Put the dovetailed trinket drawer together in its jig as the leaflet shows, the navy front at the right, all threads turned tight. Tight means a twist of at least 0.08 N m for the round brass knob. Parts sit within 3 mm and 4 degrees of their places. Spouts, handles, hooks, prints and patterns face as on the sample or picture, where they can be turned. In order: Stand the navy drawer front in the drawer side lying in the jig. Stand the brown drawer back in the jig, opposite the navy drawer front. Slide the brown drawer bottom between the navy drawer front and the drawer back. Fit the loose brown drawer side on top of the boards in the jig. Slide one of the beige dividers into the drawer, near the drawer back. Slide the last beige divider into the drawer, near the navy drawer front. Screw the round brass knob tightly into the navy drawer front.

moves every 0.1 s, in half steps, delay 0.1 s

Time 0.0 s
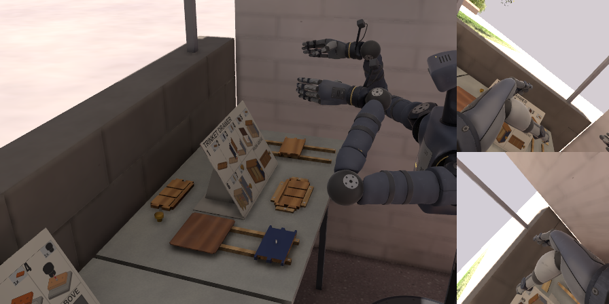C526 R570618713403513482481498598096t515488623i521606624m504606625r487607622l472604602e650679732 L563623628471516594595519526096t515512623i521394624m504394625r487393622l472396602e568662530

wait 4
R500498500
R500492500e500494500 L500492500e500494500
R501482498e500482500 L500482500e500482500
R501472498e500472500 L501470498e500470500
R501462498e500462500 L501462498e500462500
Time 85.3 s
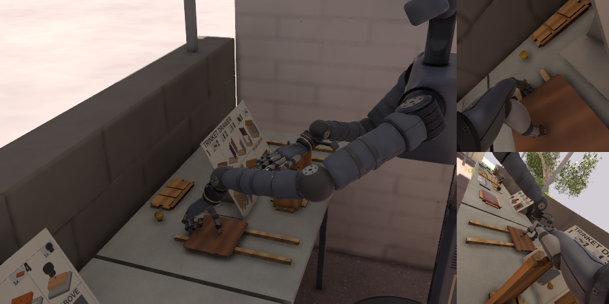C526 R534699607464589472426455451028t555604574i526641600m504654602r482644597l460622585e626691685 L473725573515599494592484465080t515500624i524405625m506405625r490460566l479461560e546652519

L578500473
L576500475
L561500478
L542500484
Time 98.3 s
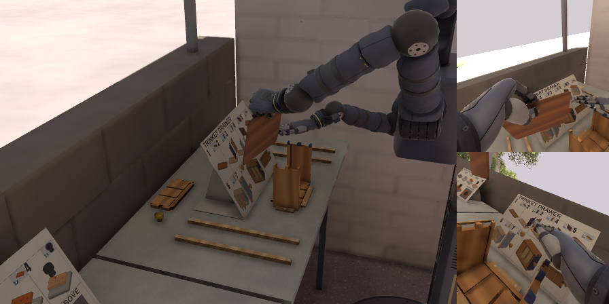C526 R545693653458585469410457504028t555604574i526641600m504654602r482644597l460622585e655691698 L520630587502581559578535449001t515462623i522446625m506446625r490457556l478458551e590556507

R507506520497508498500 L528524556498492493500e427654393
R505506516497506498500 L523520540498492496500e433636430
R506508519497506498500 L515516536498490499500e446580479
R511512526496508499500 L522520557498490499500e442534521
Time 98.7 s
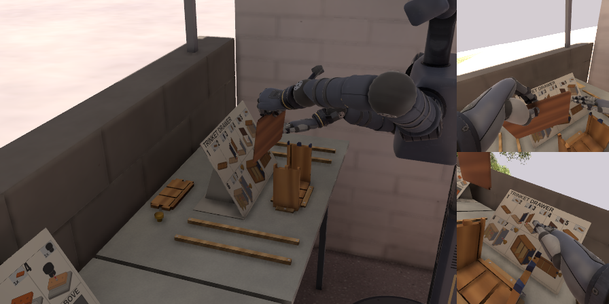C526 R547695659458585469409460512028t555604574i526641600m504654602r482644597l460622585e661691699 L525635600500582557584531455001t514462623i522446625m506446625r490457556l478458551e574585489

R514516535494510498500 L533528580497488498500
R514522538491510496500 L536532592498484496500
R514524535491510496500 L537534595498484496500
R515524534494512495500e529494504 L537534595498484496500e428482626
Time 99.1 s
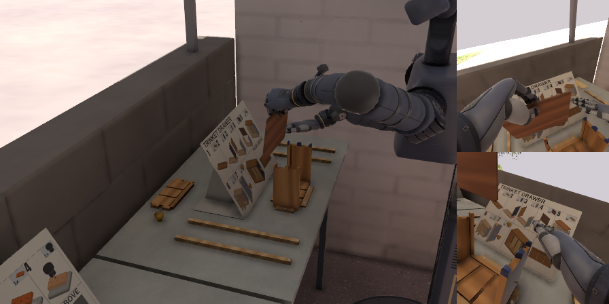C526 R550699665457585468410462520028t555604574i526641600m504654602r482644597l460622585e665690700 L532642616497583555588528463001t514462623i522446625m506446625r490457556l478458551e561585500

R515526534492512494500 L539534594498484496500e437488638
R513520530492510497500 L534528578498488496500e456500619
R510514517496506499500 L521518548498492499500e472512571
R504506505 L507506520500496500500e483516532
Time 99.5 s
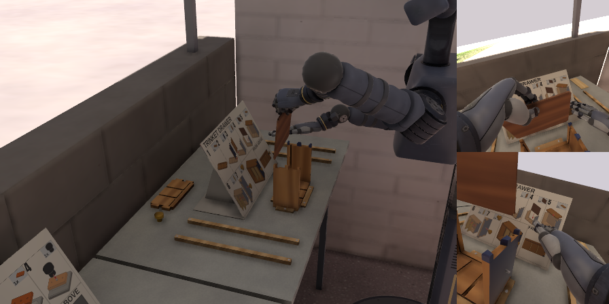C526 R553704672457584467411466529028t555604574i526641600m504654602r482644597l460622585e671689700 L539649635494585553592525471001t514462623i522446625m506446625r490457556l478458551e548582528

L502500501e494508508
R500498497 Le500502500
L501500498500500500500
hold
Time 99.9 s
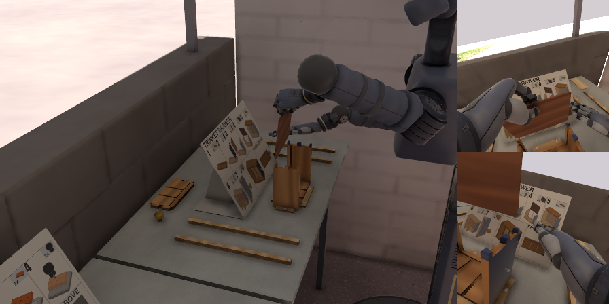C526 R553704672457584467411466530028t555604574i526641600m504654602r482644597l460622585e672689700 L540649636493585553593525472001t514462623i522446625m506446625r490457556l478458551e546585532

hold
Lt501484494m499510495l501501502
hold
Ll501501502
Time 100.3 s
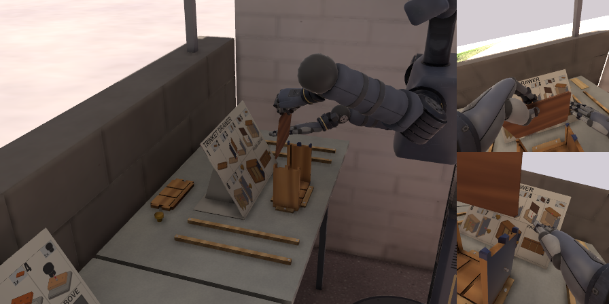C526 R553704673457584467411466530028t555604574i526641600m504654602r482644597l460622585e672689700 L540649636493585553593525472001t514462623i522446625m505446625r490457556l478459552e546584532

Lt501483494l501502501
hold
Ll501502501
hold
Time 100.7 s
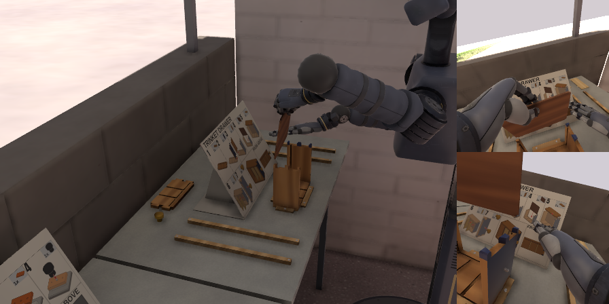C526 R553704673457584467411466530028t555604574i526641600m504654602r482644597l460622585e672689700 L540649636493585553593525472001t514462624i522447625m505447625r490457556l479461553e546584532

hold
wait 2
L499502502498500496500
L499504502498502493500
L499506502499502492500
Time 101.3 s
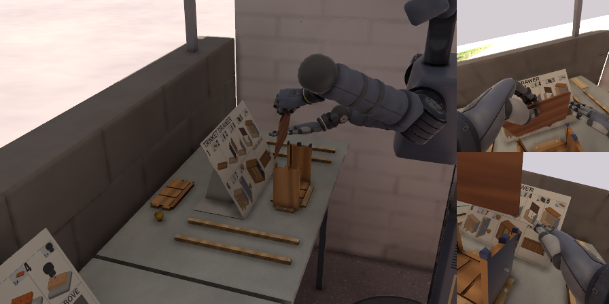C526 R553704673457584467411466530028t555604574i526641600m504654602r482644597l460622585e672689700 L540650636495585552593523472001t514462624i522447625m505447625r490457556l479462553e546584532

L497508500497502490500
L497508500496502492500
L499506502498502493500
L499506502498502493500
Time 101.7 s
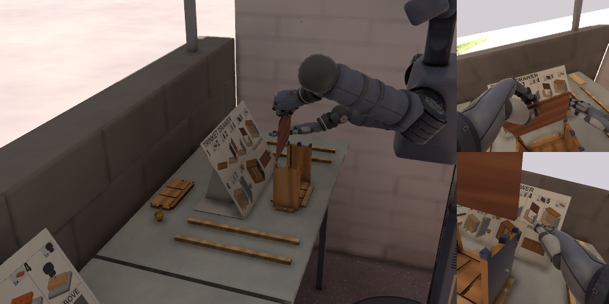C526 R553704673457584467411466530028t555604574i526641600m504654602r482644597l460622585e672689700 L540651636501586550594516470001t514463624i522447625m505447625r490457556l479462553e546584532

L499508502496502492500
L499510502
L500512500
L501510498501500498500
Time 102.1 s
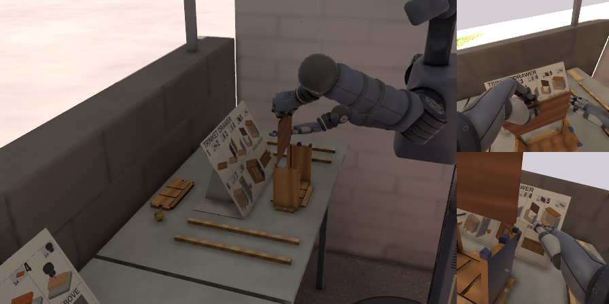C526 R553704673457584467411466530028t555604574i526641600m504654602r482644597l460622585e672689700 L539653637505587548594512469001t514463624i522447625m505447625r490457556l479462553e546584532

L500506500
L500504500
hold
hold
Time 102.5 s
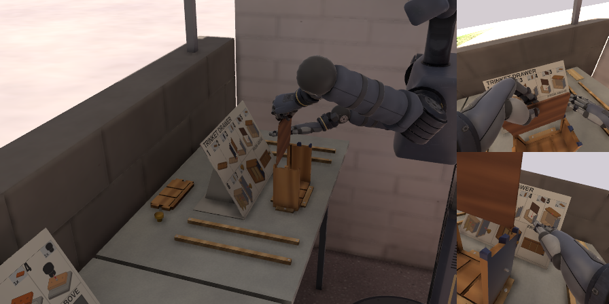C526 R553704673457584467411466530028t555604574i526641600m504654602r482644597l460622585e672689700 L539655637506587549594511469001t514463624i522447625m505447625r490457556l479462553e545586532

hold
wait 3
L498500496501500498500
L498500493504502495500
L498500493505502494500
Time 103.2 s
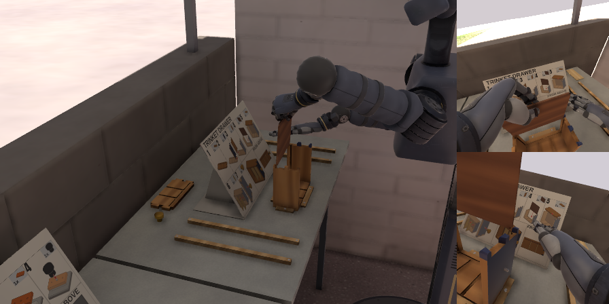C526 R553704673457584467411466530028t555604574i526641600m504654602r482644597l460622585e672689700 L539655637507587549594511468001t514463624i522447625m505447625r490457556l479462553e545586532

L498500493505500494500
L498502496504500495500
hold
hold
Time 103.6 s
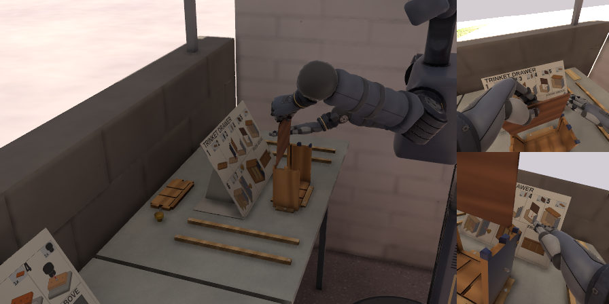C526 R553704672457584467411466530028t555604574i526641600m504654602r482644597l460622585e672689700 L539655636510585552594508468001t514463624i522447625m505447625r490457556l479462553e545587529

L500500500
hold
hold
L500500497502502497500
L496502495505502494500
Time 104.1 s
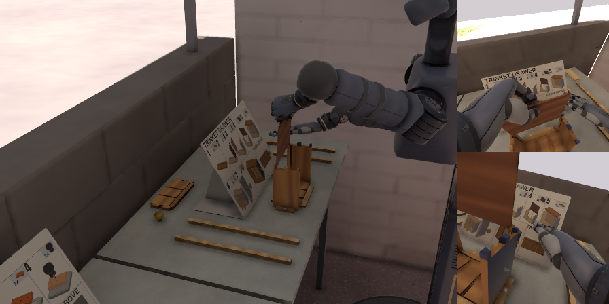C526 R553704673457584467411466530028t555604574i526641600m504654602r482644597l460622585e672689700 L539655636510585551594508468001t514463624i522447625m505447625r490457556l479462553e545587529

L495502494506502492500
L496502492506502492500
Ll500501502
L498504499502500497500l499501503
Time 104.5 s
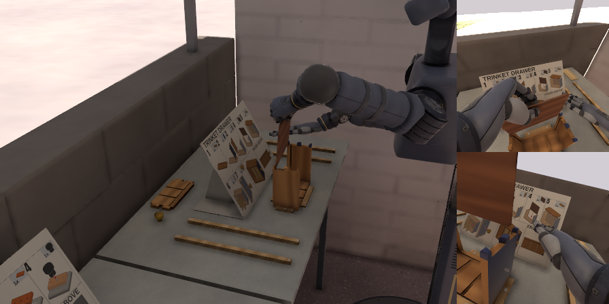C526 R553704673457584467411466530028t555604574i526641600m504654602r482644597l460622585e672689700 L539655635515583554594504466001t514463624i522447625m505448624r490457556l479462553e546589525

Ll499501504
hold
Ll500500503
Ll500500502
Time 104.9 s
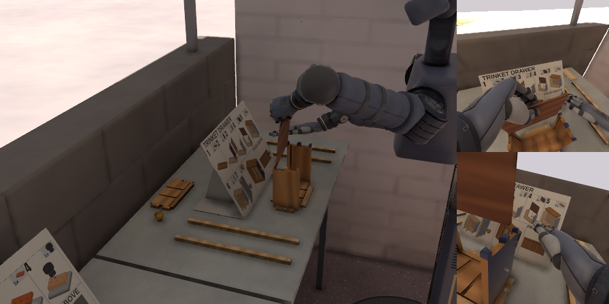C526 R553704673457584467411466530028t555604574i526641600m504654602r482644597l460622585e672689700 L539655635516583554594504466001t514464624i522448625m505448624r490457556l479463555e546589525

hold
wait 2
L498504499501502496500
L497506498500504493500
L494506498503506492500
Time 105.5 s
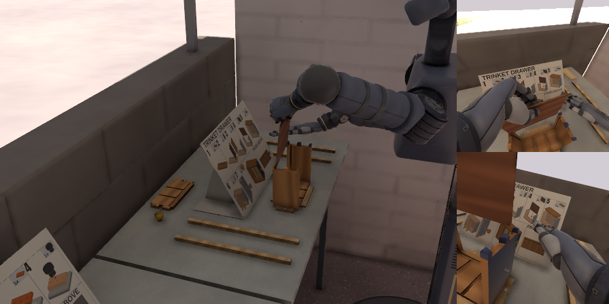C526 R553704673457584467411466530028t555604574i526641600m504654602r482644597l460622585e672689700 L539655634517583554594502466001t514464624i522448625m505448624r490457556l479463555e546588525

L494506498504506491500
L497504498504504491500
L497504498503504492500
L496504499502502494500
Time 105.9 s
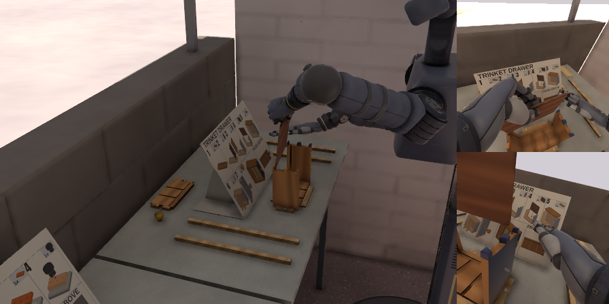C526 R553704672457584467411466530028t555604574i526641600m504654602r482644597l460622585e672689700 L538655634524581553593498462001t514464624i522448625m505448624r490457556l479463555e546588523

hold
hold
Lm500509495
hold
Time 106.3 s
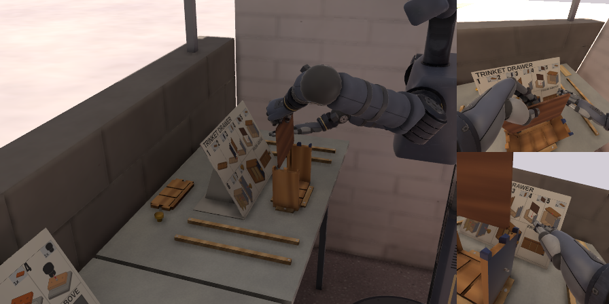C526 R553704673457584467411466530028t555604574i526641600m504654602r482644597l460622585e672689700 L538656634527580554592495461001t513464624i522448625m505448624r490457556l478463557e546588523

hold
hold
hold
hold
